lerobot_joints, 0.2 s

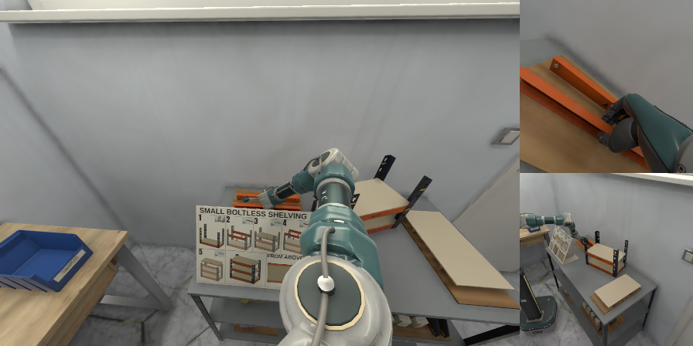R joints 71 80 -122 79 26 -40 117, 406 -641 32, 4 -11 -99, 46 -88 12, 12, tips 15 33 124, 21 61 125, 4 59 125, -13 58 122, -27 63 109. Torso joints 795. Base. Head -58 36. Camera 98 -81 731, 42 -68 -60, -85 -53 0
{"j1.pos": 70.8, "j2.pos": 79.7, "j3.pos": -121.6, "j4.pos": 79.0, "j5.pos": 26.1, "j6.pos": -39.6, "j7.pos": 117.2, "grip.pos": 12, "thumb_x.pos": 15.1, "thumb_y.pos": 33.3, "thumb_z.pos": 124.4, "index_x.pos": 20.7, "index_y.pos": 60.9, "index_z.pos": 125.3, "middle_x.pos": 4.3, "middle_y.pos": 59.2, "middle_z.pos": 125.5, "ring_x.pos": -13.0, "ring_y.pos": 57.9, "ring_z.pos": 122.0, "little_x.pos": -27.2, "little_y.pos": 62.8, "little_z.pos": 108.8, "t1.pos": 795.0, "forward.pos": 0.0, "left.pos": 0.0, "turn_left.pos": 0.0, "pan.pos": -58.1, "tilt.pos": 36.4}

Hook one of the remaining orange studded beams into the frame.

{"j1.pos": 70.3, "j2.pos": 79.4, "j3.pos": -121.4, "j4.pos": 78.7, "j5.pos": 24.6, "j6.pos": -39.9, "j7.pos": 118.7, "grip.pos": 7, "thumb_x.pos": 14.1, "thumb_y.pos": 33.3, "thumb_z.pos": 124.4, "index_x.pos": 20.7, "index_y.pos": 55.9, "index_z.pos": 125.3, "middle_x.pos": 4.3, "middle_y.pos": 54.2, "middle_z.pos": 125.5, "ring_x.pos": -13.0, "ring_y.pos": 51.9, "ring_z.pos": 122.0, "little_x.pos": -27.2, "little_y.pos": 58.8, "little_z.pos": 108.8, "t1.pos": 795.0, "forward.pos": 0.0, "left.pos": 0.0, "turn_left.pos": 0.0, "pan.pos": -58.2, "tilt.pos": 36.4}
